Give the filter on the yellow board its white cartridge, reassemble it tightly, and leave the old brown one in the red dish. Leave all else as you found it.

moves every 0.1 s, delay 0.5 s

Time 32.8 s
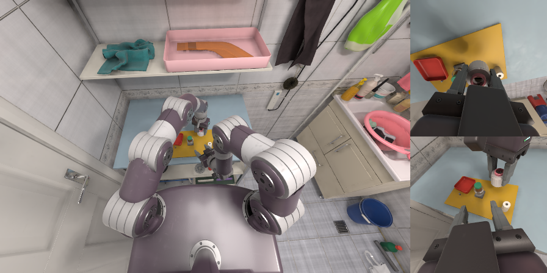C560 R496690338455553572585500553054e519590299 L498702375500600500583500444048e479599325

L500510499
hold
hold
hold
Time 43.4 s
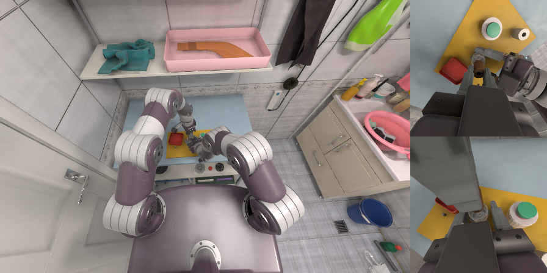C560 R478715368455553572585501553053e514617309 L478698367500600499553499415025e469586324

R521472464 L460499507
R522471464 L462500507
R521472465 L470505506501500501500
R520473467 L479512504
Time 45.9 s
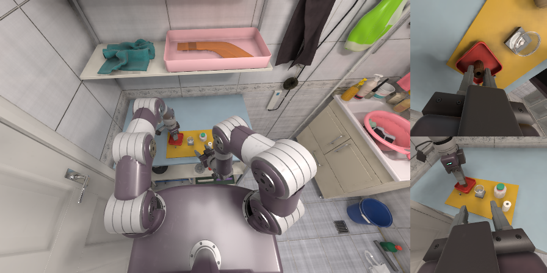C560 R496690338455553572585500552053e520590299 L452712373500600500553500415025e453600330

L504480498
L513480496
L524484493
R501499499 L536490491
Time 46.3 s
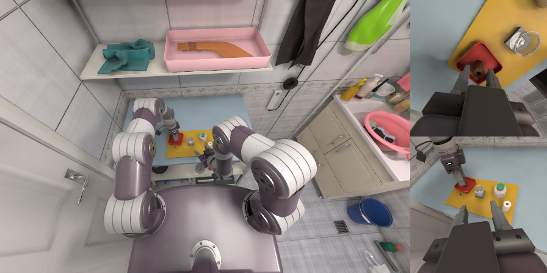C560 R496690338455553572585500552053e520590298 L452712373500600500553500415040e453600330

L544496490
L547499489
L548499488
L548499487
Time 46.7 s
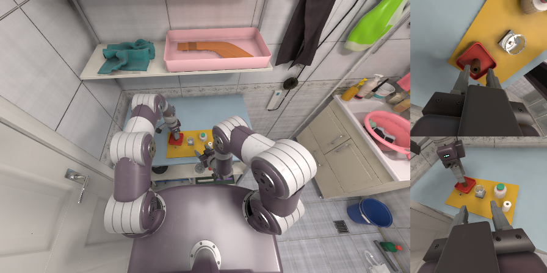C560 R496690338455553572585500552053e520590299 L458705372500600500553500415040e456593328

L547499488
L547499488
L546500488
L543500489
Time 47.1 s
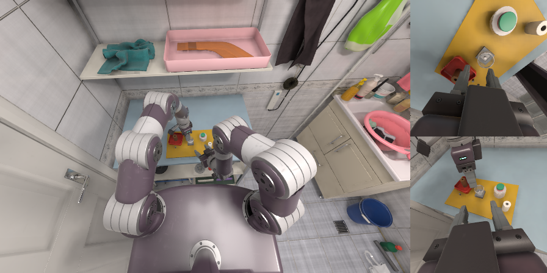C560 R496690338455553572585500552053e520590299 L475704368500600500553500415040e465591326

L537501491
L525505494
L514508496
L506505498
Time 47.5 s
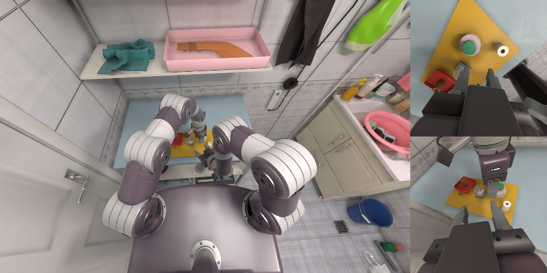C560 R496690338455553572585500552053e520590299 L496704362500600500553500415040e479591323

hold
hold
hold
hold
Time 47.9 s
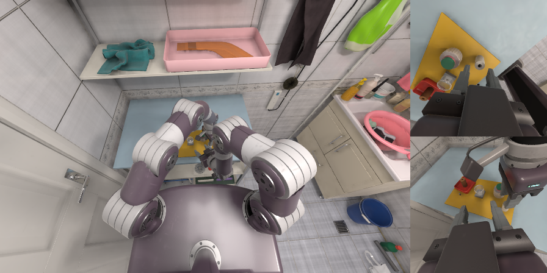C560 R496690338455553572585500552053e520590299 L510706359500600500553500415040e489595320

hold
L498499500
hold
hold
hold
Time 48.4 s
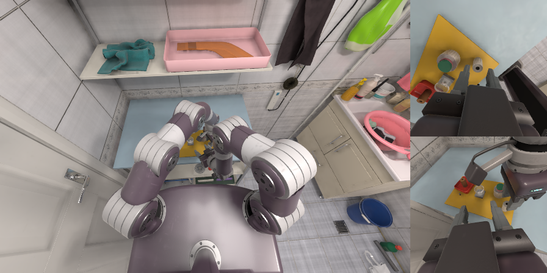C560 R496690338455553572585500552053e520590299 L510707359500600500553500415040e489596320

L500507499
L500515500
L499516500
L499512500
L500506499
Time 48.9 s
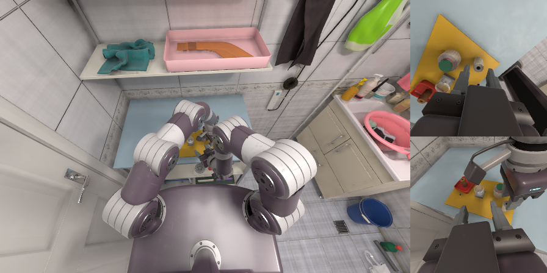C560 R496690338455553572585500552053e520590299 L510707359500600500553500415040e489596320

hold
hold
hold
L499499499500500500460
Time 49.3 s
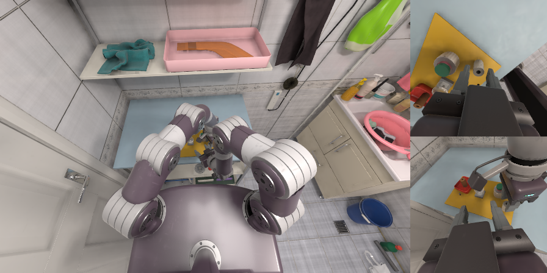C560 R496690338455553572585500552053e520590299 L510712359500600500553499415040e489600321

hold
hold
L500499499
L500497499
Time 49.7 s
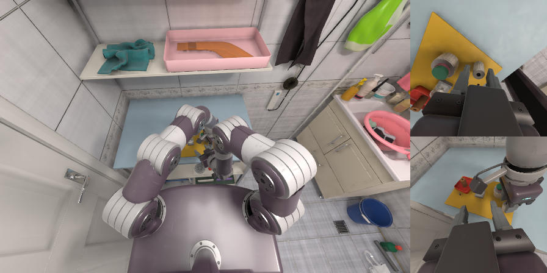C560 R496690338455553572585500552053e520590299 L510713359500600500553500415040e489602321

L500486499
L499473499
L495466501
L488466502
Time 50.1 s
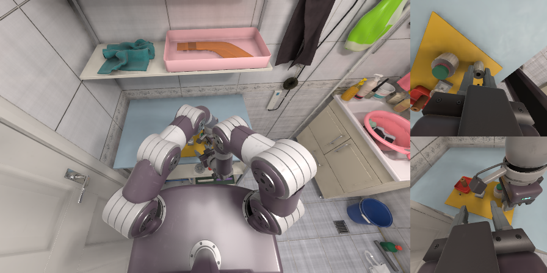C560 R496690338455553572585500552053e520590299 L510713359500600500553500415024e489602321

L476475505
L464485507
L456493509
L453498510
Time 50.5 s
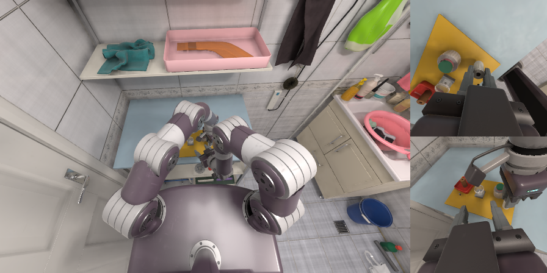C560 R496690338455553572585500552053e520590299 L509704360500600500553500415024e488593320

L456500509
L463502507
L475506505
L487509502
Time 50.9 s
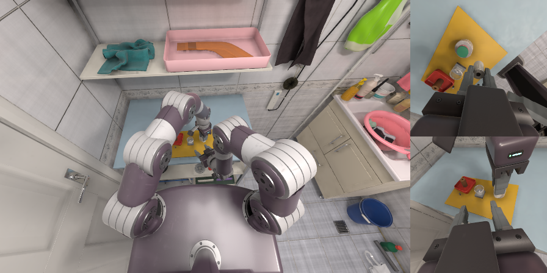C560 R496690338455553572585500552053e520590299 L495696363501600500553499415024e479586321

L495506500
hold
hold
hold
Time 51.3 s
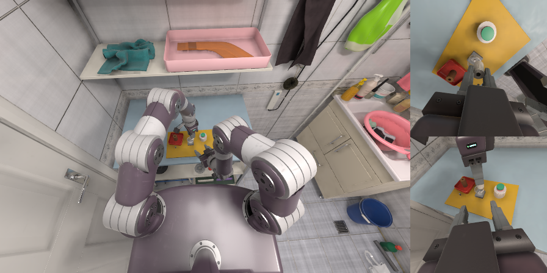C560 R496690338455553572585500552053e520590299 L479698367501600499553499415024e469586324

hold
hold
L501499500
hold
hold
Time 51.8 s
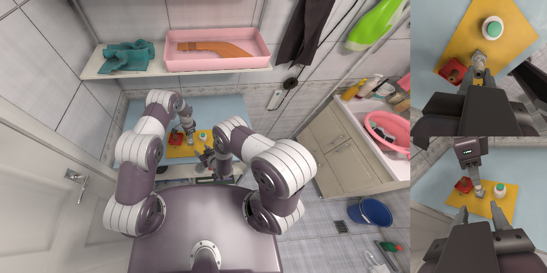C560 R496690338455553572585500552053e520590299 L478700367500600500553500415024e469588325

hold
L500507499
L501516499
L501520499
L500519499
L500517499
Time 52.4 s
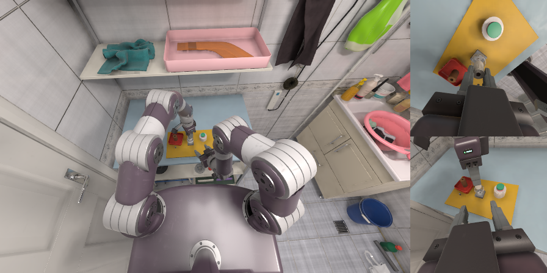C560 R496690338455553572585500552053e520590299 L478700367500600500553500415024e469588325

L500515498
L500510498
L500509498
hold
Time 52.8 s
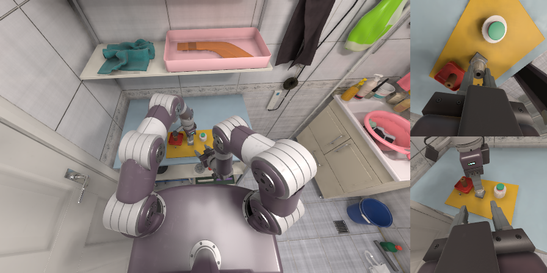C560 R496690338455553572585500552053e520590299 L478707367500600499553499415025e469593326

hold
L500505498
L500501498
L500500498
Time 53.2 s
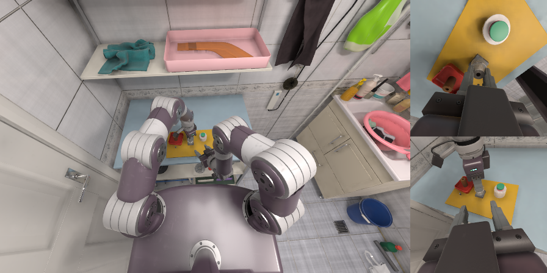C559 R496690338455553572585500552053e520590300 L478710369500600500553500415024e469597328

L500500498500500500516
hold
hold
hold
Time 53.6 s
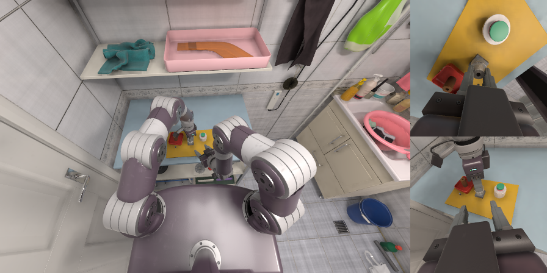C560 R496690338455553572585500552053e520590299 L478710368500600500553500415024e469596327

L500497499
L501489499
L504481500
L516482505500501500503
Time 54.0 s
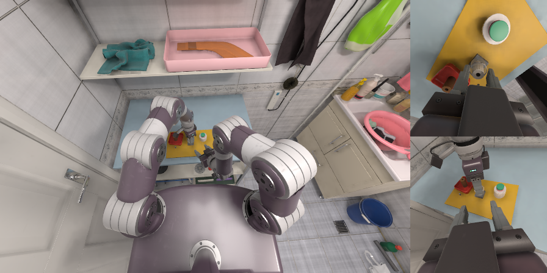C560 R496690338455553572585500552053e520590299 L478710367500600500553500415040e469596327

L528488510
L537494514
L539499514
L531502511
L520503507
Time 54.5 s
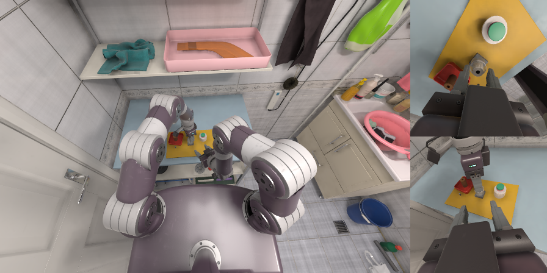C560 R496690338455553572585500552053e520590299 L480705368500600500553500415040e471592326

L509502502
hold
L500500499
hold
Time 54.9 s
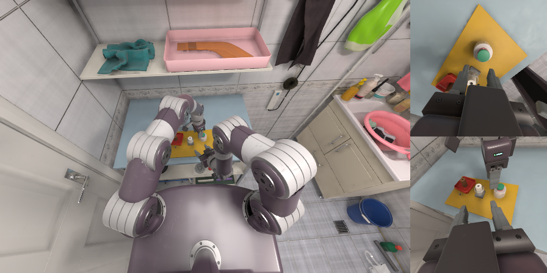C560 R496690338455553572585500552053e520590298 L495703373500600500552500415043e479599326

L500500499
L500505499
L501511500
L501512500
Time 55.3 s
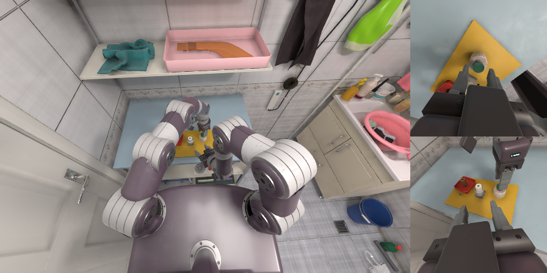C560 R496690338455553572585500552053e520590299 L499704375500600500552500415043e480601326

L500510499
L500505499
L500501499
hold
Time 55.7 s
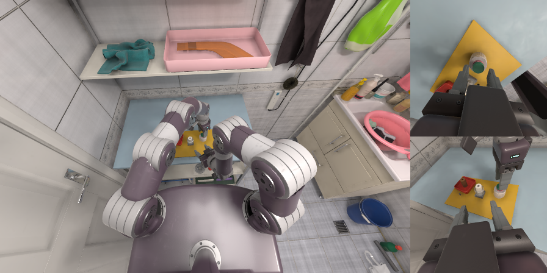C560 R496690338455553572585500552053e520590299 L499705375500600500552500415043e480602326

hold
L500499499500500500460
L500499499500500500460
L500499499500500500465
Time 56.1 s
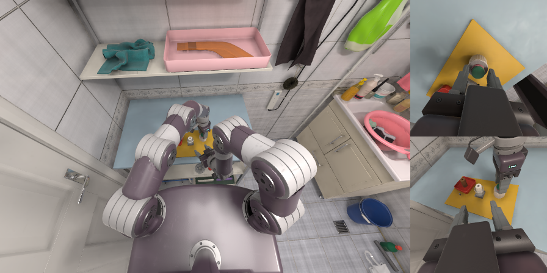C560 R496690338455553572585500552053e520590298 L499710375500600500552500415043e481606326

hold
L499497499
L497488499
L494479497
L483479491
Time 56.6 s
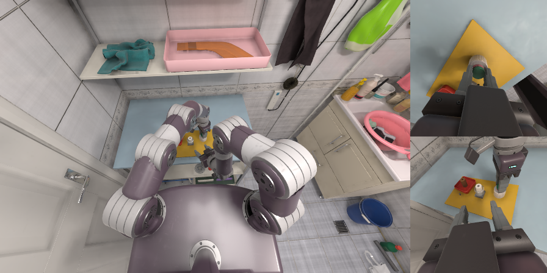C560 R496690338455553572585500552053e520590299 L499710375500600500552500415028e481606326

L470485487
L462492485
L461497485
L471502488
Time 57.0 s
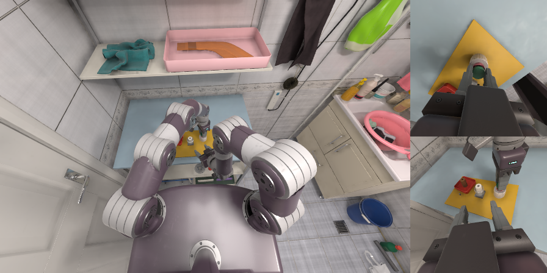C560 R496690337455553572585500552053e520590298 L498705375500600500552500415028e480601326

L482505492
L492504496
hold
hold
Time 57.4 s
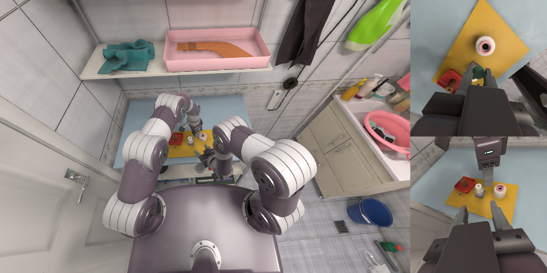C560 R496690338455553572585500552053e520590299 L485701370501600500552500415028e474592325

hold
L500506499
L500512499
L500508499
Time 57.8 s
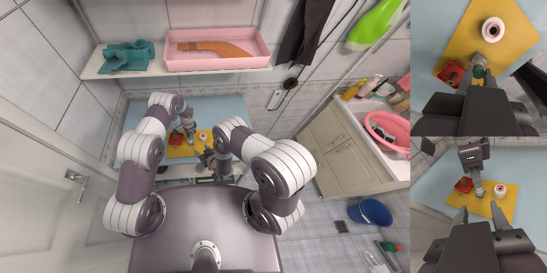C560 R496690338455553572585500552053e520590299 L478703367500600500552500415028e469591325

hold
L500500499
hold
L500500499500499500516
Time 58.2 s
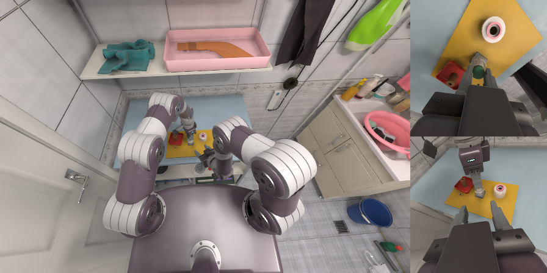C560 R496690338455553572585500552053e520590299 L478706367500600499552500415028e469593326

hold
hold
hold
L500497499
L501491499
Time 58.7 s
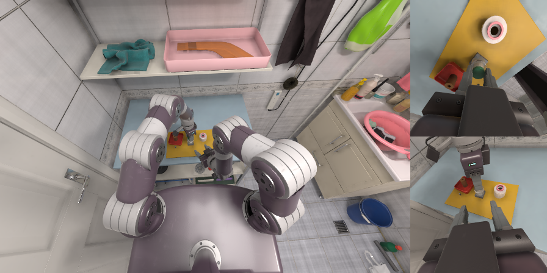C560 R496690338455553572585500552053e520590299 L478706368500600500553500415044e469594326

L504485500500500500506
L514485504
L524489508500500500514
L533494511
L537499512500500500504
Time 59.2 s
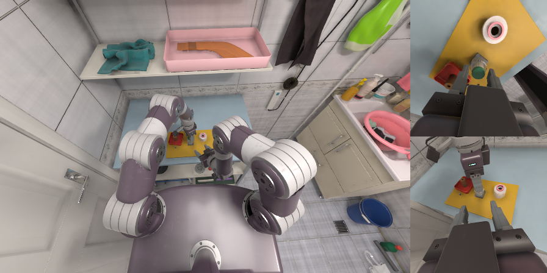C560 R496690338455553572585500552053e520590299 L478706367500600500553500415044e469594326

L532504511
L523508508
L513512504
L505513501
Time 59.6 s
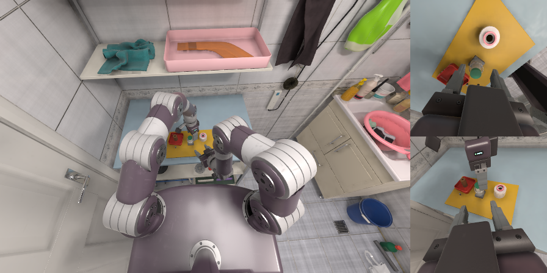C560 R496690338455553572585500552053e520590299 L486700370500600500553500415060e475592325

L501508499
hold
hold
hold
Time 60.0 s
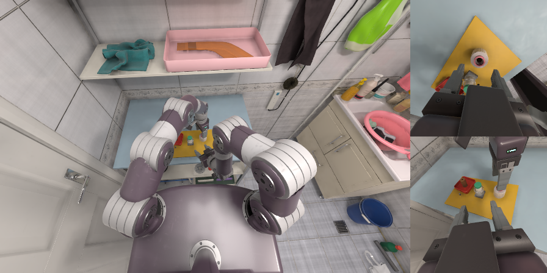C560 R496690338455553572585500552053e520590298 L498703375500600499553500415064e480601326

L500514500
L500528501
L499529500
L499522500
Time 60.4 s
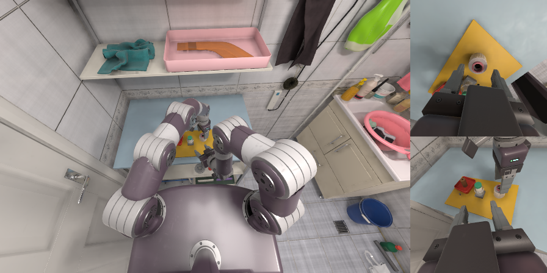C560 R496690338455553572585500552053e520590299 L499706375500600500553500415064e481603326

L500512499
hold
hold
hold
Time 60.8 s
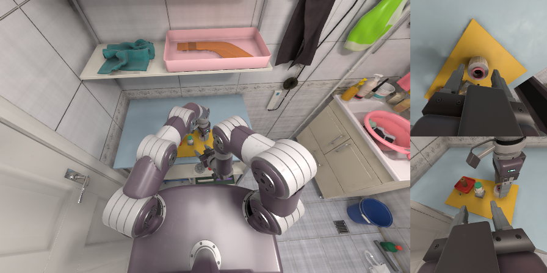C560 R496690338455553572585500552053e520590299 L499714375500600499553499415064e481609326

L500500499500500500460
L500500499500500500460
L500499499501500500460
L500499499501500500490
